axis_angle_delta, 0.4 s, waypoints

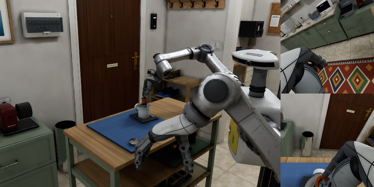R 610 -366 1030, 30 17 -94, 49 -87 0, 2, tips 16 34 134, 18 57 136, 7 48 68, -11 47 60. L 382 552 1156, 0 0 -100, -100 0 0, 104, tips 9 10 133, 25 -112 135, 7 -113 135, -11 -113 131. Camera 342 1088 1511, 19 -93 -30, -98 -20 2

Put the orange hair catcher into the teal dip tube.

right position: 0.1 0.0 -0.5; rotation: -0.70 -0.71 0.01 1.3; gripper: 0.0; thumb: 0.1 1.1 -0.3; index: 0.2 -1.1 -0.4; middle: 0.0 0.0 0.0; ring: 0.0 0.0 0.0
left position: 0.0 0.0 0.0; rotation: -0.05 -0.05 -1.00 0.1
